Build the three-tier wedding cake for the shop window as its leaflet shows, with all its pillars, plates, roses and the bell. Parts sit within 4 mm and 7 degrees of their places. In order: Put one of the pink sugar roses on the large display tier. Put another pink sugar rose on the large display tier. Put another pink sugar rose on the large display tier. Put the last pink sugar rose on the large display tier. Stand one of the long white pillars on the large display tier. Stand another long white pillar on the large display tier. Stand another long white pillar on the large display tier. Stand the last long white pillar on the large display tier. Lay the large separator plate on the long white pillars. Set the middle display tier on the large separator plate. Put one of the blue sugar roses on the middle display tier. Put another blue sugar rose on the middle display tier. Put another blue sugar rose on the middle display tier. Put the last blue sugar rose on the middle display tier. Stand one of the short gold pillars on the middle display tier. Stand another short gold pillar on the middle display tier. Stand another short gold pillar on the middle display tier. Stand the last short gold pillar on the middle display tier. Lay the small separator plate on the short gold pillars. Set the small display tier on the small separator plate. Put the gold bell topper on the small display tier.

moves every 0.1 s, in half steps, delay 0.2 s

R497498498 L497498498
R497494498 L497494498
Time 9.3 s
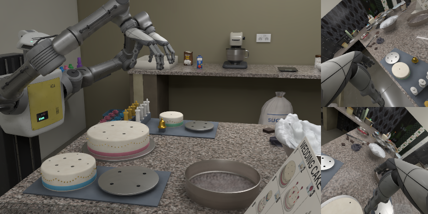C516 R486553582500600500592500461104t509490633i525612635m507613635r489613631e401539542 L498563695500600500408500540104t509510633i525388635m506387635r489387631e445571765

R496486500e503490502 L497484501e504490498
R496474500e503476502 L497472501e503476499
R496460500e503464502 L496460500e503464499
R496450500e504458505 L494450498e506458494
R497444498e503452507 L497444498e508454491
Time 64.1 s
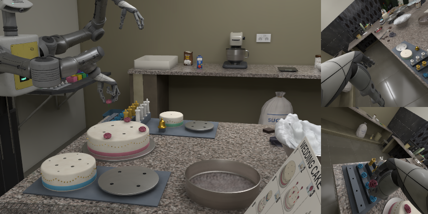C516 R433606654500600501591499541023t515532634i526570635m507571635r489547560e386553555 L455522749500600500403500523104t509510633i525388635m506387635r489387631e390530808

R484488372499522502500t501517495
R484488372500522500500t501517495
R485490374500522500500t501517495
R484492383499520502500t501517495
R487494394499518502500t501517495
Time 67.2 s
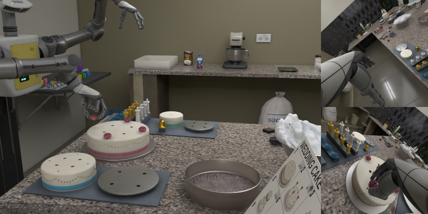C516 R428608596500600501600500508023t515532634i526570635m507571635r489547560e348547526 L455522749500600500403500523104t509510633i525388635m506387635r489387631e391530808

R498516499t501517495
R498516499t501517495
R498512499t501517495
R498508499t501517495
Rt501517495
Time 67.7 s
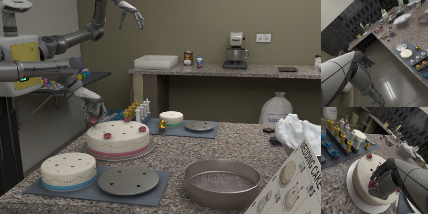C516 R428612596499600500600501508023t515532634i526570635m507571635r489547560e348549526 L455522748500600500403500523104t509510633i525388635m506387635r489387631e391530808

R497500501t501517495
Rt501517495
Rt501517495
R498500499t501517495
R498508499t501517495
R497518501t501517495
R497520501t501517495
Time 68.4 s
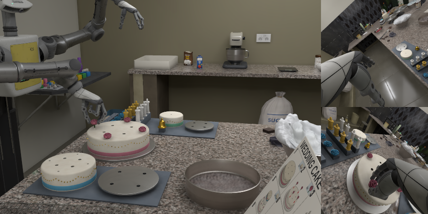C516 R428613596499600500600501508023t515532634i526570635m507571635r489547560e348549526 L455522749500600500403500523104t509510633i525388635m506387635r489387631e391530808

R498516499t501517495
Rt501517495
R496502500t501517495
Rt501517495
Rt501517495
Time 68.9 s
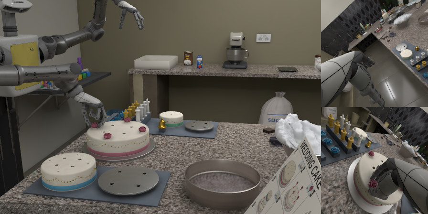C516 R428617596500600500600500509023t515532634i526570635m507571635r489547560e348551527 L455522749500600500403500523104t509510633i525388635m506387635r489387631e391530808

Rt501513497i499494499m500494499
Rt500504499i500498499m500498499
Rt500499500i500501500m500501500
hold
Rt500499500i500501500m500501500
Ri500501500m500501500
Rt500497500i500503500m500503500
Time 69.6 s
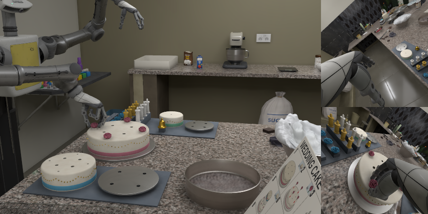C516 R428617596500600500600500508026t515530634i526572635m507573635r489547560e348551527 L455522749500600500403500523104t509510633i525388635m506387635r489387631e391530808

Rt499493500i500507500m500506500r500499503
Rt499494500i499508500r500497507
Ri499507501r500497507
Rt500499500i499505501r500498507
hold
Rm500499500r500500503
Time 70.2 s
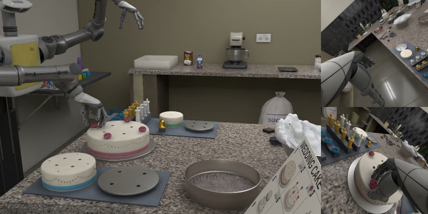C516 R427617596500600500600500508039t514524634i525579635m507579635r489544567e348551527 L455522749500600500403500523104t509510633i525388635m506387635r489387631e391530808

Ri501502500r500500502
Ri501501500
R498498499t500499500i501502500m500500501
R498490499
R499476502i500501500
R499452502i500498500
